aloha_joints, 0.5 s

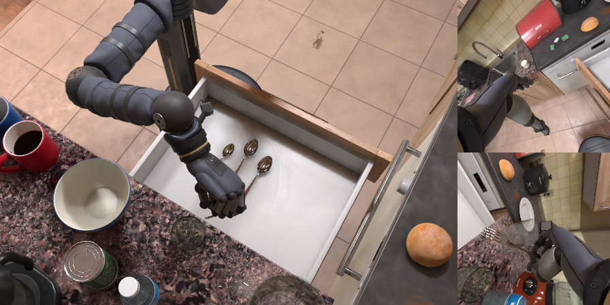R joints 86 100 -56 93 69 -70 -20, 421 -701 1249, 10 -58 -81, 99 3 10, 0, tips 17 36 107, 19 53 107, 7 45 62, -10 43 56, -22 41 51. L joints 131 10 -82 93 -85 98 -97, 438 -54 1332, 0 0 -100, -100 0 0, 96, tips 15 12 123, 21 -106 124, 4 -106 125, -13 -107 122, -28 -104 102. Torso joints 738. Camera 563 -901 2063, -20 37 -91, 91 42 -3
[2.292, 0.177, -1.438, 1.616, -1.489, 1.713, -1.693, 1.00, 0.015, 0.012, 0.123, 0.021, -0.106, 0.124, 0.004, -0.106, 0.125, -0.013, -0.107, 0.122, -0.028, -0.104, 0.102, 1.496, 1.742, -0.981, 1.618, 1.206, -1.220, -0.358, 0.00, 0.017, 0.036, 0.107, 0.019, 0.053, 0.107, 0.007, 0.045, 0.062, -0.010, 0.043, 0.056, -0.022, 0.041, 0.051, 0.738]

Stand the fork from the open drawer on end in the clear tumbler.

[2.290, 0.179, -1.439, 1.618, -1.490, 1.712, -1.693, 1.00, 0.015, 0.012, 0.123, 0.021, -0.106, 0.124, 0.004, -0.106, 0.125, -0.013, -0.107, 0.122, -0.028, -0.104, 0.102, 1.538, 1.861, -1.043, 1.422, 1.461, -1.068, -0.929, 0.00, 0.019, 0.044, 0.102, 0.019, 0.049, 0.106, 0.007, 0.045, 0.062, -0.010, 0.043, 0.056, -0.021, 0.041, 0.051, 0.738]
